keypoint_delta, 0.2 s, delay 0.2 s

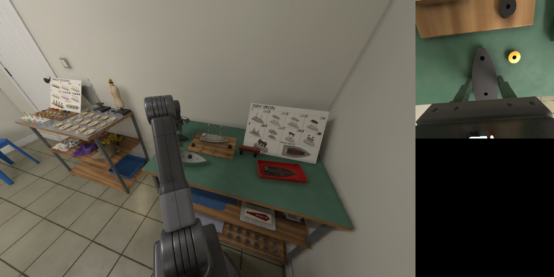R -208 577 803, -1 100 0, -29 0 -96, 57. Camera 603, 0 60 80, 100 0 0

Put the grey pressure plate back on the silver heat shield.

R516403499496500491502500509
